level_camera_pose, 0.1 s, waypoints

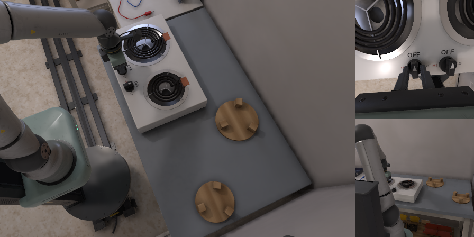R -213 773 479, 0 100 0, 40 0 -91, 24. Base. Camera 868, -1 94 34, 100 1 0
R447693370500600500540500409024 B500500500

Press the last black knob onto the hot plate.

R446684369500600500541500409024 B500501500
